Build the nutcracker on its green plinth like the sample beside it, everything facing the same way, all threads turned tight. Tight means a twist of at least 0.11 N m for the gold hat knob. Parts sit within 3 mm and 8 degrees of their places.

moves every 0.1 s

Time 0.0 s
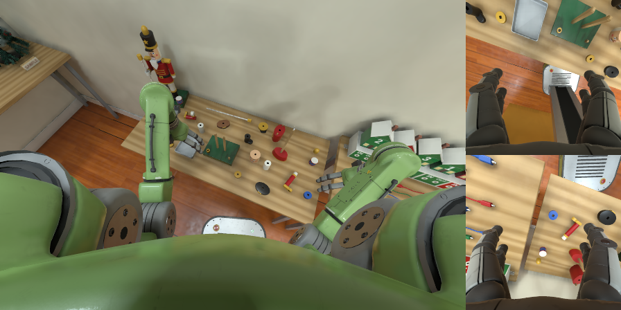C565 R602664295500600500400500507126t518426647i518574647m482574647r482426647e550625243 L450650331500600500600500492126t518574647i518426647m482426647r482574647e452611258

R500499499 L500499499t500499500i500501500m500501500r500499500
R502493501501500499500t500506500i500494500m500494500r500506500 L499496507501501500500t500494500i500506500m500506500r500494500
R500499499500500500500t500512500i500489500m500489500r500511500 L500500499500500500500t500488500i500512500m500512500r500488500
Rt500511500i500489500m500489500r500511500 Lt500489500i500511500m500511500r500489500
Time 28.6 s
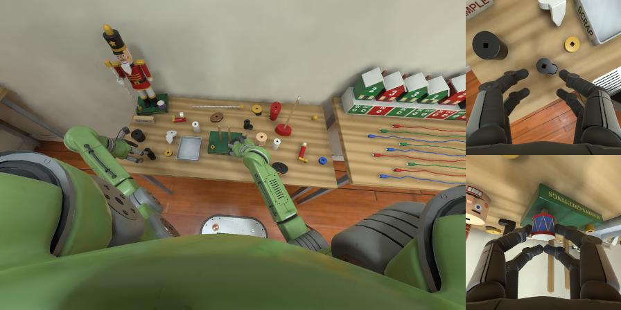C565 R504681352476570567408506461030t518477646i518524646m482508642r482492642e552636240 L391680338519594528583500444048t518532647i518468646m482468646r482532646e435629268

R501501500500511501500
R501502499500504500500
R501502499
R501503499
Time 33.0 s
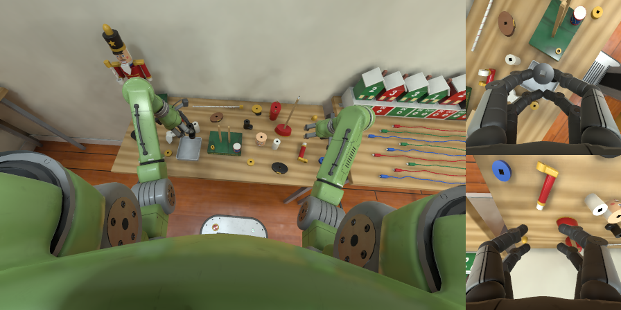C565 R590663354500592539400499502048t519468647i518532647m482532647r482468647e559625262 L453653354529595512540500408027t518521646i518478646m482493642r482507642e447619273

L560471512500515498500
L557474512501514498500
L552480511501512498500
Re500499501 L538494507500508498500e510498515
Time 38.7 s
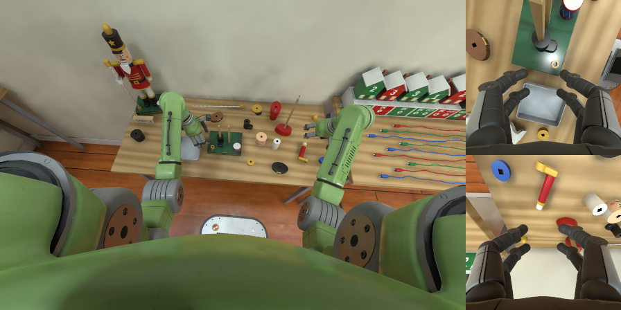C565 R590662354500592539400500502048t519468647i518532647m482532647r482468647e559624261 L465675356526596505517501401050t519533647i518467646m482468647r482532647e451626275

L444499477498502517500r500502500
L444501476497502518500
L444501476497502518500
L444499477497502517500
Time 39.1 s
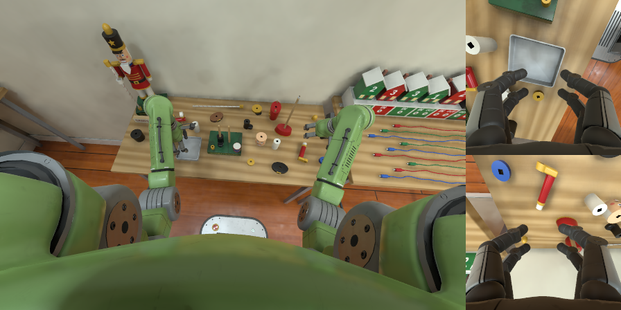C565 R590662354500592539400500502048t519468647i518532647m482532647r482468647e559624261 L438675345501600501514501401053t519535647i518466646m482466647r482534647e449627269

L447498479497502516500
L452497482498502514500
L463498486498502510500
L474498489498501507500
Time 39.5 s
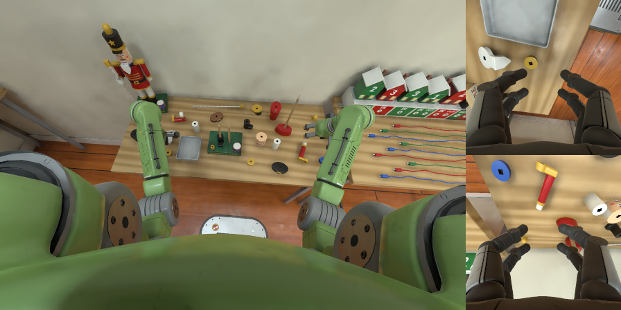C565 R590662354501592539400500502048t519468647i518532647m482532647r482468647e559624261 L418674338483598498511500401053t519535647i518466646m482466647r482534647e448629266

L486499494
hold
hold
hold
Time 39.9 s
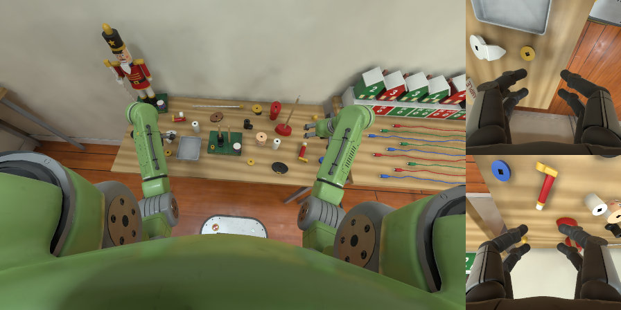C565 R590662354501592539400500502048t519468647i518532647m482532647r482468647e559624261 L415674336480598497510500401053t519535647i518466646m482466647r482534647e448629265

hold
hold
L500500500
hold
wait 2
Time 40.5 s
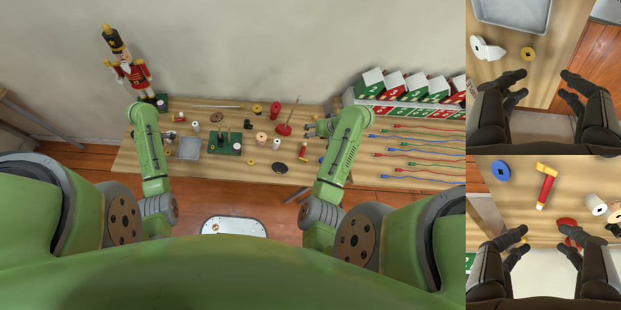C565 R590662354501592539400500502048t519468647i518532647m482532647r482468647e559624261 L415674336479598497510499401053t519535647i518466646m482466647r482534647e448629265

B503500500
B512500500
B525500500
B537500500
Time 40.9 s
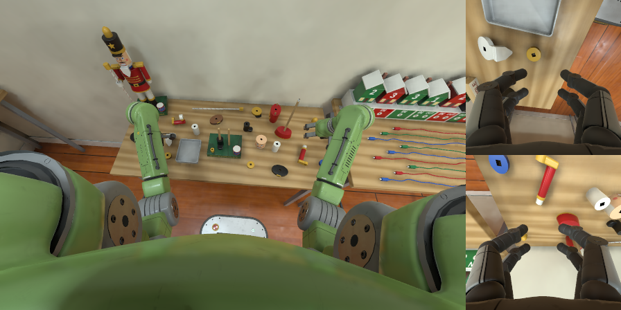C564 R590661356501592540400500502048t519468647i518532647m482532647r482468647e559624262 L415673338479598498510500401053t519535647i518466646m482466647r482534647e448629267

B545500500
B551500500
B552500500
B550500500
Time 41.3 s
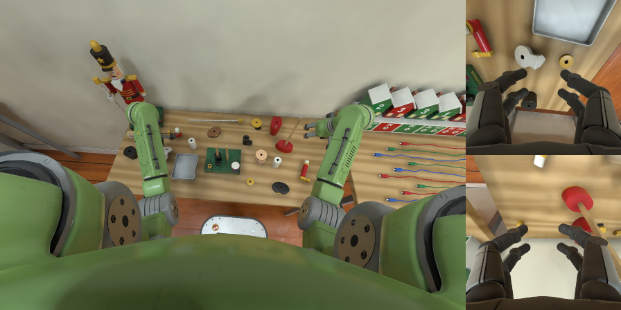C565 R590662354501592539400500502048t519468647i518532647m482532647r482468647e559624258 L415674336479598497510499401053t519535647i518466646m482466647r482534647e448629262

B543500500
B534500500
B522500500
hold
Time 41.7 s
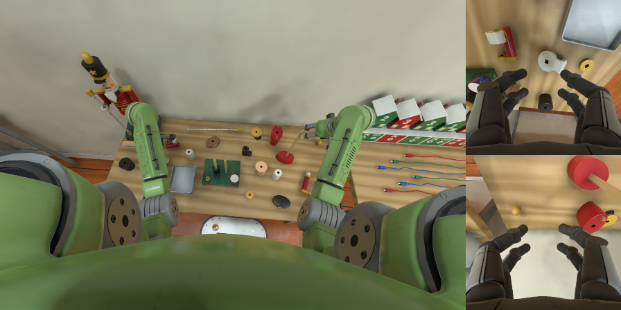C565 R590662353501592539400500502048t519468647i518532647m482532647r482468647e558624258 L415674335479598497510499401053t519535647i518466646m482466647r482534647e448629263

hold
hold
R494489503498499499500 B501500500
R488480513495497498500
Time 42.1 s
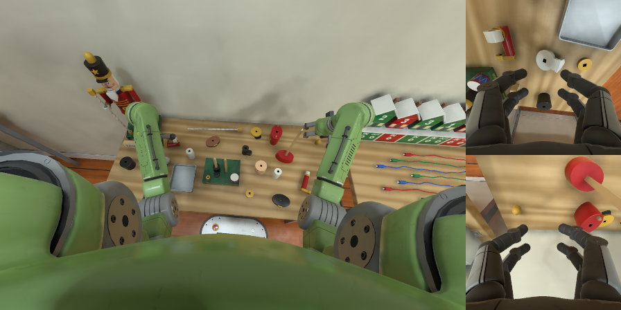C565 R589660355501592539400500502048t519468647i518532647m482532647r482468647e559623264 L415673337479598498510500401053t519535647i518466646m482466647r482534647e448629267

R479470521493495496500
R470465524490494495500
R458468522488492495500
R448479519487491495500
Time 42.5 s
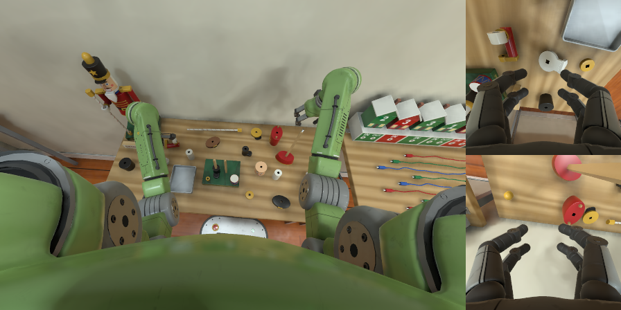C565 R574647363505597524401507491048t519468647i518532647m482532647r482468647e558613275 L415674336479598497510499401053t519535647i518466646m482466647r482534647e448629265

R442497512486491495500
R439512506485490495500
R440523499484490496500
R441526495485490497500
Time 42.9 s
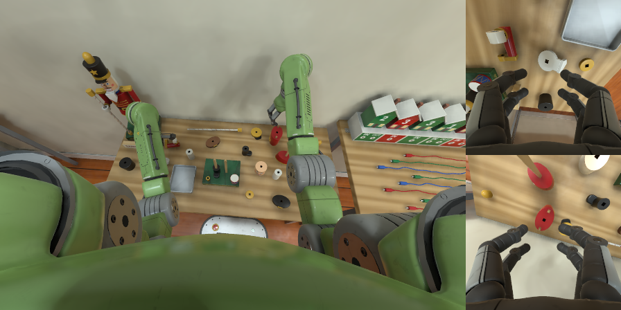C565 R549653365510599502404511475048t519468647i518532647m482532647r482468647e549606287 L415674336479598497510499401053t519535647i518466646m482466647r482534647e448629265

R443528492485490498500
R443528491485490499500
R444529491485490499500
R445530490486491499500
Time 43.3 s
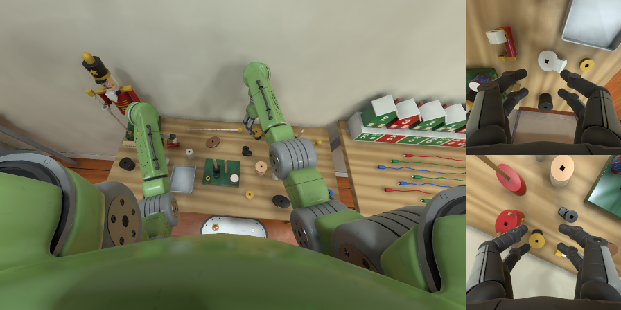C565 R526665361515597482409506459048t519468647i518532647m482532647r482468647e538602296 L415674336479598497510500401053t519535647i518466646m482466647r482534647e448629265

R451532490487492500500
R460533489490493501500
R476530490494496501500e485506512 Le500499501
R491524491497498501500e494510505 Le500498501
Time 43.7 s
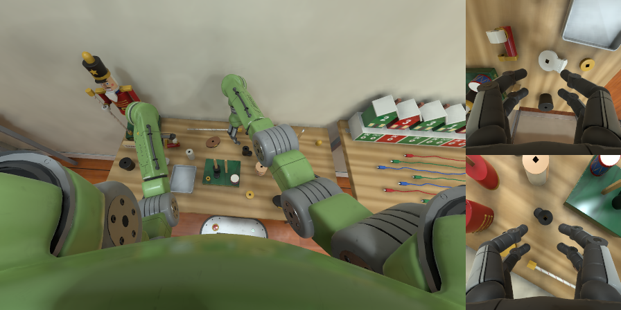C565 R512678356518594470412501452048t519468647i518532647m482532647r482468647e528601304 L415674336480598497510499401053t519535647i518466646m482466647r482534647e449628265

R500513494
R501504497
R501500499
hold
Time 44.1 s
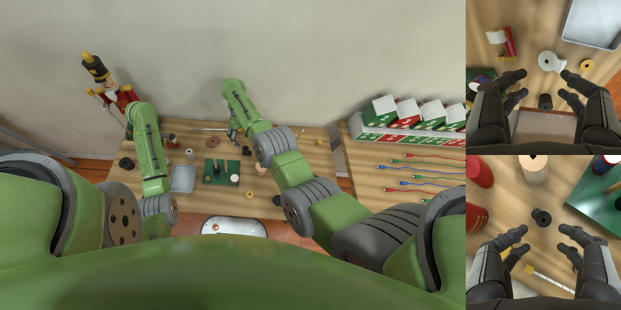C565 R511680356517594470413500451048t519468647i518532647m482532647r482468647e527602304 L415673336479598497510499401053t519535647i518466646m482466647r482534647e448628265

R501500499
R502506497500499500500
R503512494
R504517491500499501500
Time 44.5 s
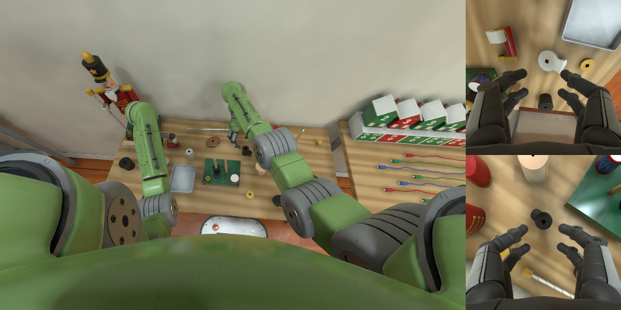C565 R512683354517594470413500451048t519468647i518532647m482532647r482468647e528604304 L415673336480598497510499401053t519535647i518466646m482466647r482534647e448628265

R504517491500498501500t500503500i500497500m500497500r500503500
R504515492t500509500i500491500m500491500r500509500
R503511494t500512500i500488500m500488500r500512500
R502506496t500506500i500495500m500495500r500505500
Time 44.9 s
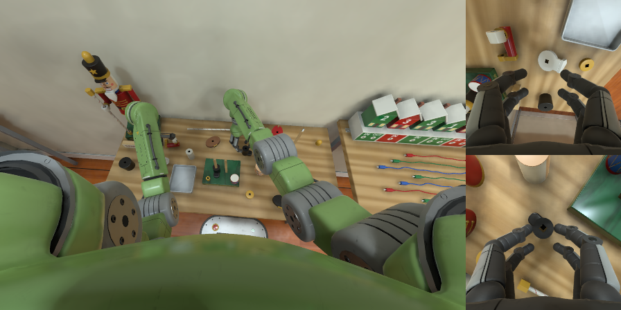C565 R513689352517594470414499449030t519477647i518524647m482523647r482477647e529608302 L415673336480598497510499401053t519535647i518466646m482466647r482534647e448628265

Rt500505498i500493498m500493498r500507498
Rt500508497i500487496m500488496r500512496
Rt500512496i500482494m500484494r500516494
hold
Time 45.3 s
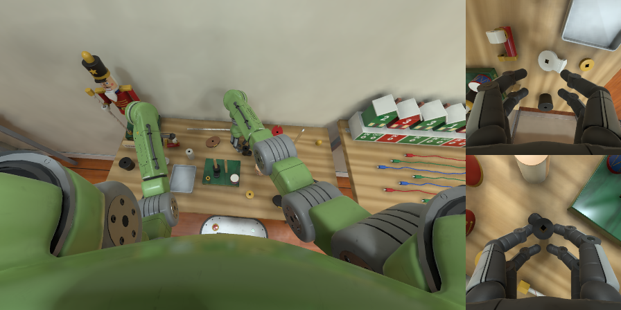C565 R513690352517594470414499449027t519479646i518522646m482510642r482490642e529608301 L415673336480598497510499401053t519535647i518466646m482466647r482534647e448628265

Rt500513496i500483494m500492497r500508497
Rm500497499r500503499
R501497499t500512496m500498500r500502500
R501488499501501500500
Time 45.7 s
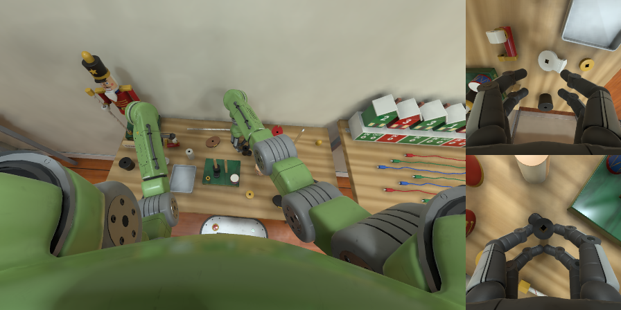C565 R513689352517594470414499449027t519479646i518522646m482507641r482493641e529608301 L415673336480598497510499401053t519535647i518466646m482466647r482534647e448628265

R501478499501504500500
R501470499502512500500
R502465499503521500500
R503464500504527501500
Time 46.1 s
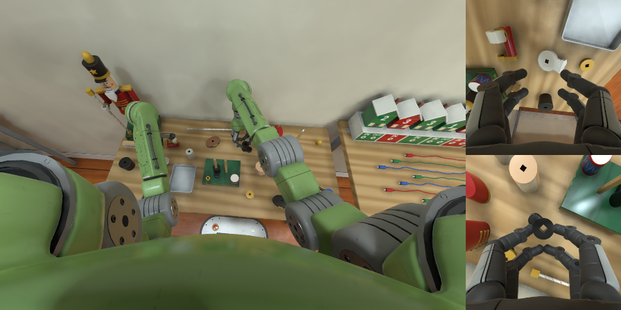C565 R513676352510595472405501469027t519479646i518522646m482507642r482493642e531604298 L415673336480598497510499401053t519535647i518466646m482466647r482534647e448628265

R504466500503530501500e512486494
R504469499502531501500e512491494
R504470499501532501500e512490494 Le500503502
R504472499500531501500e511491495
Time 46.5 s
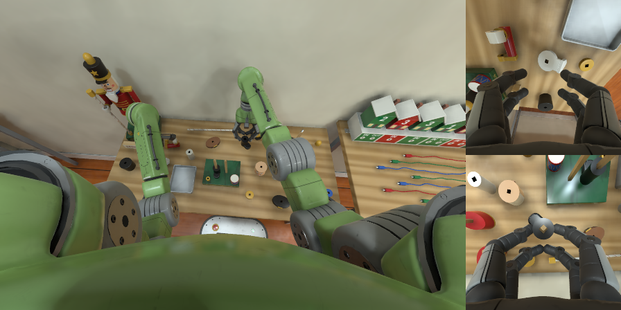C565 R514664352496596474401500514027t519479646i518522646m482507642r482493642e536601295 L415674336480598497510499401053t519535647i518466646m482466647r482534647e448629265

R504473499499531501500e511490495 Le500503501
R504473498498531502500e511490495 Le500501501
R505474497497531502500
R505474498496529502500e510490496
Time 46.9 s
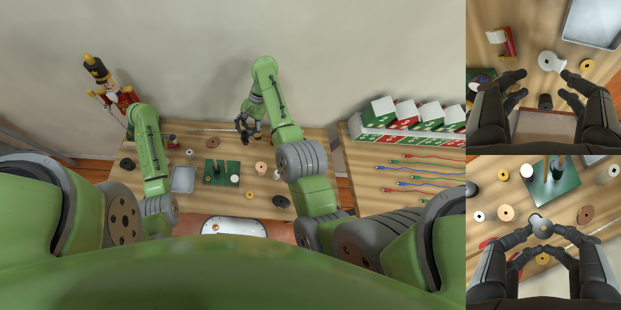C565 R515654352483595476417499555027t519479646i518522646m482507642r482493642e541597292 L415675336479598497510499401053t519535647i518466646m482466647r482534647e448630265

R504476498496526502500e508492497 Le500501501
R503481498496520502500e506493497 Le500502501
R502485498497514501500e504496499
R502492498498507500500e502498500
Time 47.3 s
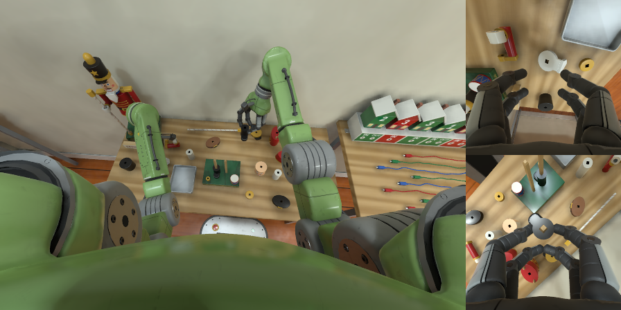C565 R515647352475594477433500574027t519479646i518522646m482507642r482493642e543594290 L415675336479598497510499401053t519535647i518466646m482466647r482534647e448631265

R501497499
hold
hold
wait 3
R501500498
